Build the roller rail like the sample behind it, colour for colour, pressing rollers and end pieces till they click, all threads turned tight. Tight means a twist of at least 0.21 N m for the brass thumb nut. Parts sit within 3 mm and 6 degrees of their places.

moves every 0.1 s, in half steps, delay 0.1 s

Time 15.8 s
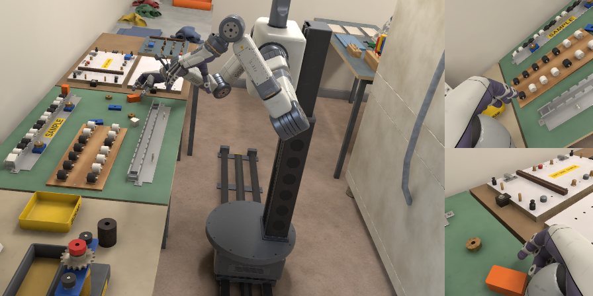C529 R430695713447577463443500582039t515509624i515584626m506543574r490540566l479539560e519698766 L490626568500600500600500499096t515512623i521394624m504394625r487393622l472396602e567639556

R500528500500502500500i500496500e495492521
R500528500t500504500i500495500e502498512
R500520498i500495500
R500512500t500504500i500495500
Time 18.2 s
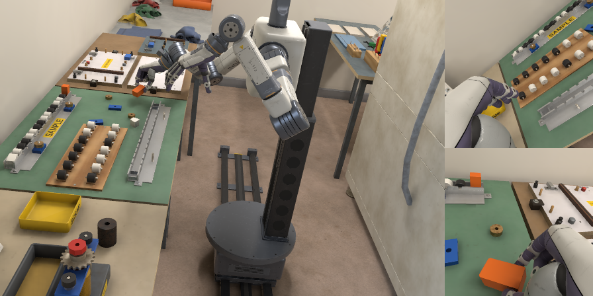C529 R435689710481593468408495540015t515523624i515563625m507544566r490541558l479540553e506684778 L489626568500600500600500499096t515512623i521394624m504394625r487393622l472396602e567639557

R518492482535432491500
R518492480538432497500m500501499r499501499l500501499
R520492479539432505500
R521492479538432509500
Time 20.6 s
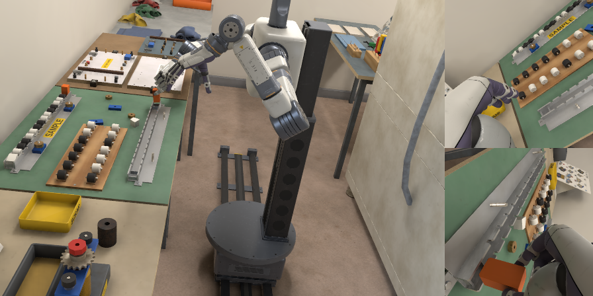C529 R453686697435576502500502400016t516523624i515563625m507545563r490542556l478542551e500662798 L489626568500600500600500499096t515512623i521394624m504394625r487393622l472396602e567639556

R496506499
R492504501
R496504501499500506500
R504504499500500516500
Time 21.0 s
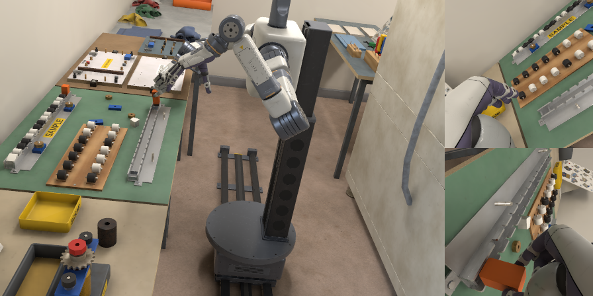C529 R451688697435576503500504400016t516523624i515563625m507545563r490542556l478542551e500662798 L490626568500600500600500499096t515512623i521394624m504394625r487393622l472396602e567639556

R512508500501500522500
R512508500501500522500
R510510501500500514500
R506510499499500506500
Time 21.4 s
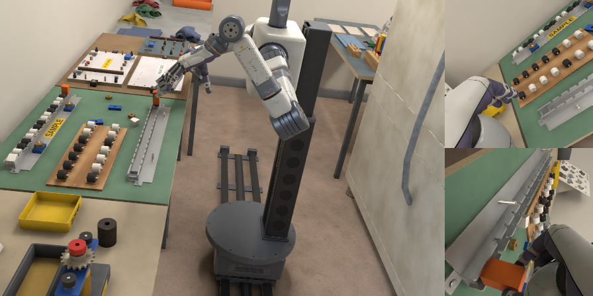C529 R453689696425566503499504400016t516523624i515563625m507545563r490542556l478542551e503667799 L490626568500600500600500499096t515512623i521394624m504394625r487393622l472396602e567639556

R502514500
R502516500
R500516502
R500514500
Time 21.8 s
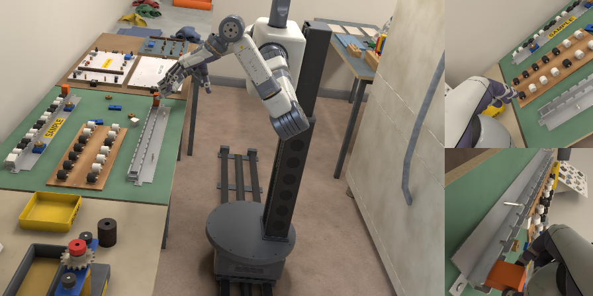C529 R454691696424565503499504400016t516523624i515563625m507545563r490542556l478542551e505669799 L489626568500600500600500499096t515512623i521394624m504394625r487393622l472396602e567639556

R500510500
hold
hold
R500498500t501511498i502490497
R500494500t500503499i500497499
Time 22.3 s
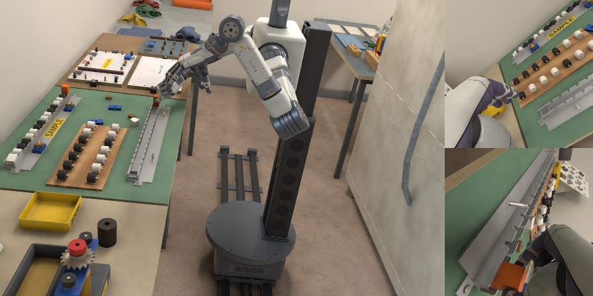C529 R454693697424565503499504400016t515523624i515563625m507545563r490542556l478542551e505669799 L490626568500600500600500499096t515512623i521394624m504394625r487393622l472396602e567639556

R500480498500500498500t500499500i500501500
R499466496499500494500t500496500i500503500
R497464492498500482500t500495500i500506500
R494470487498500468500t500493500i500511500m500499505r500499504l500500503
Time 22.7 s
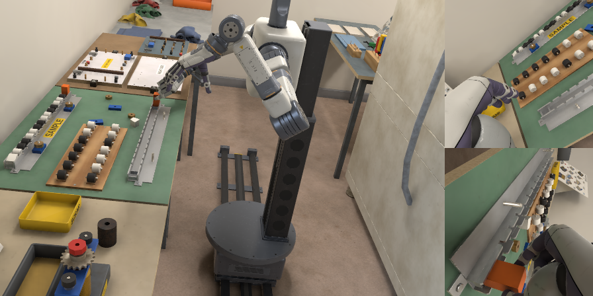C529 R454689696426567503499503400020t515521624i515566626m507545563r490542556l478542551e502666798 L490626568500600500600500499096t515512623i521394624m504394625r487393622l472396602e567639556

R491480481498500456500t500497500i500509500m500500506l500499504
R491488477496500450500t500501500i500505500m500500506r500499507l501498506
R493498481496500456500m499500506l501499503
R496502484498500468500i500499500m499499505r500499505
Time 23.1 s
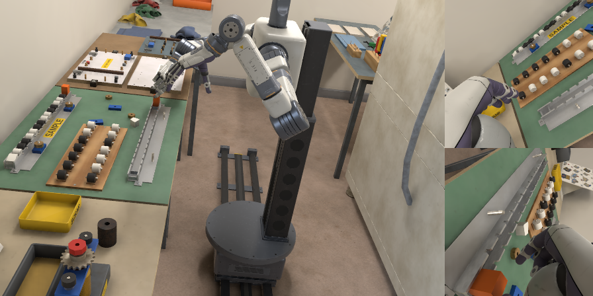C529 R453686692450586501500501400027t515517624i515575626m507544569r490541562l478540556e495660793 L489626568500600500600500499096t515512623i521394624m504394625r487393622l472396602e567639556

R499502492498500482500r500500502l500500502
R500502498m500500502r500500502
R500506502e501496504
R500512502
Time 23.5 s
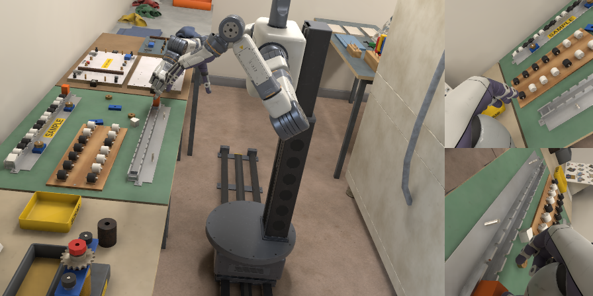C529 R453686691460591499500500400025t515519624i515575626m506543574r490540565l478540558e494659791 L489626568500600500600500499096t515512623i521394624m504394625r487393622l472396602e567639556

R500520502l501499501
R500528500
R498536500
R494542503
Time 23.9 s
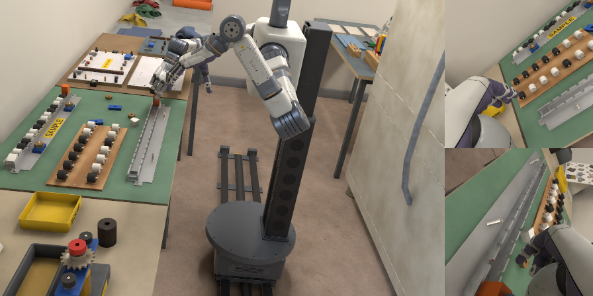C529 R454688690458591500500500400026t511518624i515574626m506544574r490540566l479539559e494659791 L490626568500600500600500499096t515512623i521394624m504394625r487393622l472396602e567639557

R492540503t507502501
R492538503499500496500t511502502
R492534503t515502503
Rt518503503
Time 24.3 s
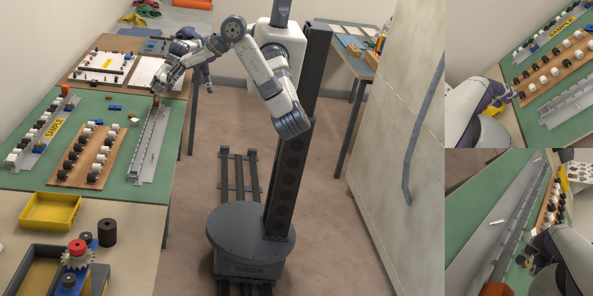C529 R454689690457590501500501400026t504518623i515574626m506544574r490540566l479539559e494660791 L490626568500600500600500499096t515512623i521394624m504394625r487393622l472396602e567639557

R495530505t520503502
R495516505t522503501
R494498503t524503501
R496474502t525503500
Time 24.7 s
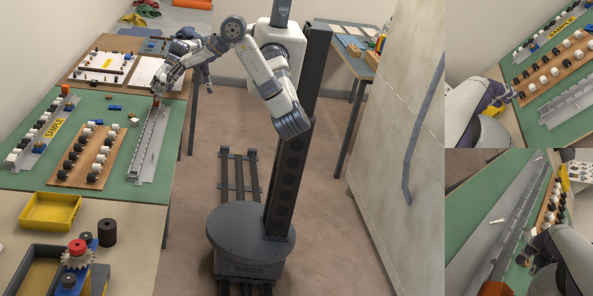C529 R453688691457590502500502400025t508520624i515574626m506544574r490540566l479539559e493659791 L490626568500600500600500499096t515512623i521394624m504394625r487393622l472396602e567639556

R502452502t521502500
R504446499t509501499
R502456500t491498500
R500478500t487498500
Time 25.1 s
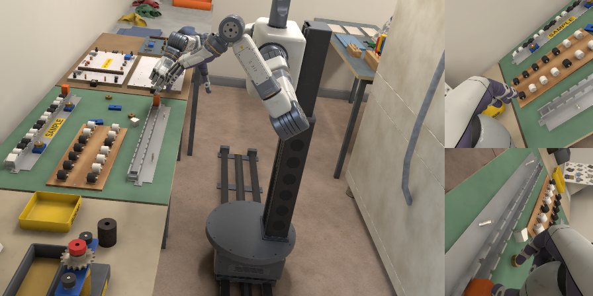C529 R453680691459591500500500400023t530522624i515574626m506544574r490540566l479539559e491655791 L490626568500600500600500499096t515512623i521394624m504394625r487393622l472396602e567639556

Rt487498500
Rt493499500
hold
hold
